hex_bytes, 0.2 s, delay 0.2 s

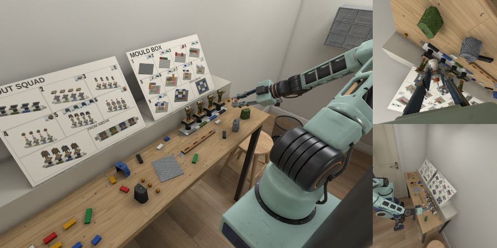R 251 518 852, -69 56 46, -8 57 -82, 25. Base. Camera 635, 1 61 79, 100 -1 0

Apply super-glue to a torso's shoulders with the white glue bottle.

8BA7398B786487CB5BD7F800800800
